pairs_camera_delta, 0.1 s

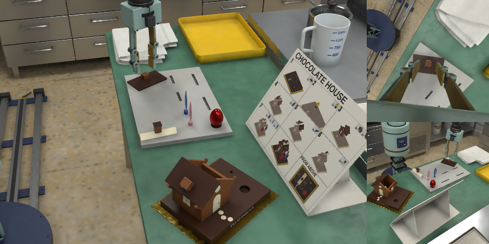R -145 -216 1647, 0 81 59, 77 -38 52, 57. Camera 909, 0 -80 -61

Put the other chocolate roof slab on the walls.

position x=+0 y=+2 z=+2 rotation rx=+1.0 ry=+0.0 rz=+0.1 grip=+1
